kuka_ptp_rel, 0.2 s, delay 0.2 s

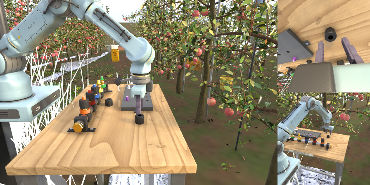R joints 19 52 2 76 -18 60 -22, 653 -187 912, 0 0 -100, -18 -98 0, 43. Torso joints 546. Camera 638 -800 1155, 1 95 -30, 100 -1 0

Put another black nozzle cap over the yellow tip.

PTP_REL {A1 -0.01, A2 0.45, A3 -0.02, A4 0.05, A5 0.17, A6 -0.59, A7 0.19}
